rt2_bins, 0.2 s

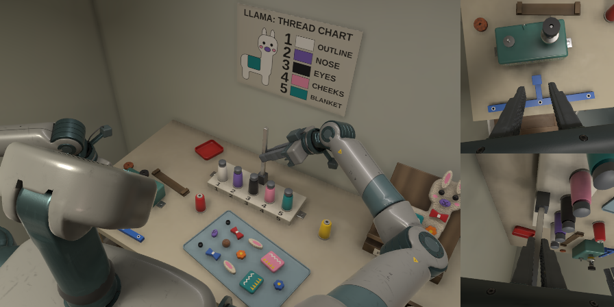R 745 -57 137, 21 74 -64, -97 26 -1, 11. L 495 333 100, 26 -6 -96, -23 -97 0, 41. Base. Camera -134 -248 921, 71 25 -65, 32 -95 -1

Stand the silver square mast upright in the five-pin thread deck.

0 128 128 128 127 128 128 200 128 128 128 128 128 128 174 128 128 128
